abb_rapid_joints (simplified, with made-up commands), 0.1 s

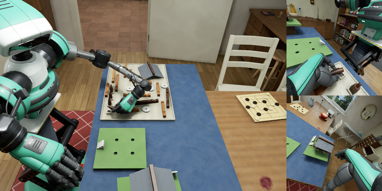R joints -1 86 53 105 90 -100 12, 378 -461 401, 0 0 -100, 100 0 0, 96, tips 15 -12 123, 21 106 124, 4 106 125, -13 107 122, -28 104 102. L joints 58 37 -64 75 116 -103 -44, 365 138 49, -72 10 -69, 13 99 1, 5, tips 15 -33 124, 16 -61 125, 6 -44 64, -10 -41 58, -22 -41 52. Torso joints 288. Base. Camera 621 -741 915, -8 76 -64, 99 13 3
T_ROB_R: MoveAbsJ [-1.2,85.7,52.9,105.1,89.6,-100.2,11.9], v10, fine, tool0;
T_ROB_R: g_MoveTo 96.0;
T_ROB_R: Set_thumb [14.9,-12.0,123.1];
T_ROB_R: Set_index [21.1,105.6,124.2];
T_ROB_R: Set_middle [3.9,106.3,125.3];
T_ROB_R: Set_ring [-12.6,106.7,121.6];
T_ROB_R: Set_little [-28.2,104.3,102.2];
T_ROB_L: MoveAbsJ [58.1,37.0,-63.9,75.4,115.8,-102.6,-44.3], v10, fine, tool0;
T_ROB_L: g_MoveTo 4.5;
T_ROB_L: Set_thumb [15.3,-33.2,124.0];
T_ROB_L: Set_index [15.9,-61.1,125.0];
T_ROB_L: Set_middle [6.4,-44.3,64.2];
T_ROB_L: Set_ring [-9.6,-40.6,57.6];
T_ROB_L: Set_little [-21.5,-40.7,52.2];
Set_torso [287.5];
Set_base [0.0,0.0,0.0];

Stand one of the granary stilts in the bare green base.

T_ROB_R: MoveAbsJ [-1.1,85.9,53.0,105.0,89.6,-100.2,11.9], v10, fine, tool0;
T_ROB_L: MoveAbsJ [64.7,39.1,-74.2,75.4,122.4,-98.4,-46.6], v500, fine, tool0;
T_ROB_L: g_MoveTo 0.0;
T_ROB_L: Set_thumb [16.5,-46.8,119.9];
T_ROB_L: Set_index [17.7,-49.0,120.9];
T_ROB_L: Set_middle [6.4,-45.1,62.5];
T_ROB_L: Set_ring [-9.6,-40.9,56.4];
T_ROB_L: Set_little [-21.4,-41.3,50.9];
Set_torso [286.6];
Set_base [0.1,-0.2,0.0];
